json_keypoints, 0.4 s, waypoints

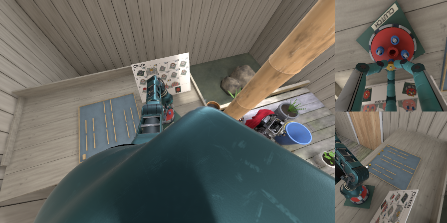R 346 -391 94, 0 0 -100, 98 20 0, 16, tips 0 -17 152, 14 8 152, -14 8 152. Base. Head -53 63. Camera 69 -51 885, 28 -36 -89, -79 -61 0
{"arm": {"points": [346.8, -391.3, 214.2, 328.8, -395.0, 94.2, 364.2, -387.8, 94.1], "thumb": [0.0, -17.1, 152.3], "index": [13.8, 8.0, 152.2], "middle": [-13.8, 8.0, 152.4]}, "base": [0.0, 0.0, 0.000], "head": [-0.918, 1.097]}

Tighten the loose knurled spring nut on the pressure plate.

{"arm": {"points": [345.7, -390.3, 213.5, 332.0, -406.5, 93.6, 360.3, -374.9, 93.5], "thumb": [0.0, -20.7, 151.8], "index": [16.4, 9.3, 152.3], "middle": [-16.4, 9.9, 152.3]}, "base": [0.1, 0.0, 0.001], "head": [-0.916, 1.097]}
